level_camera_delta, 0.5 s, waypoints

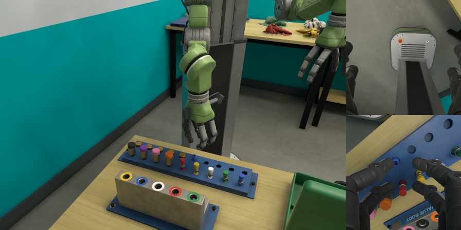R 81 486 656, 7 100 4, 56 -1 -83, 22, tips 18 -19 147, 18 19 147, -18 20 146, -18 -19 147. L 476 312 774, 0 100 0, -92 0 -39, 126, tips 18 74 147, 18 -74 147, -18 -74 147, -18 74 147. Base. Camera 595, 0 51 86, 100 1 0

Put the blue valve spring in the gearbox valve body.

R502569521501501500501t500499501i500500500m500500500r500500500 L500500499
